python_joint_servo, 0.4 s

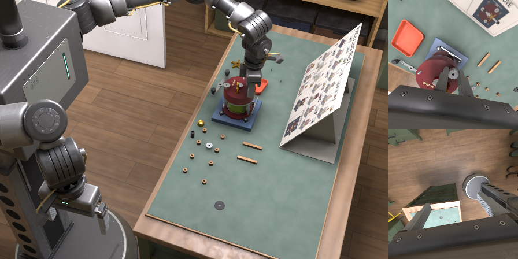R joints 158 38 -140 107 -78 46 -135, 440 -371 458, 0 0 -100, -99 -10 0, 110. L joints 102 42 -118 71 -74 15 140, 595 440 161, 0 0 -100, 35 -94 0, 22. Torso joints 847. Base. Camera 868 -813 1418, -23 61 -76, 93 37 2
right.servo_j([2.754, 0.658, -2.446, 1.869, -1.360, 0.804, -2.357])
right.gripper.move(0.110)
left.servo_j([1.773, 0.724, -2.053, 1.235, -1.293, 0.254, 2.436])
left.gripper.move(0.022)
torso.move(0.847)
base.move(0.000, 0.000, 0.000)

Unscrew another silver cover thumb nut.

right.servo_j([2.754, 0.659, -2.446, 1.870, -1.360, 0.803, -2.356])
left.servo_j([1.744, 0.731, -1.990, 1.218, -1.332, 0.224, 2.763])
left.gripper.move(0.032)
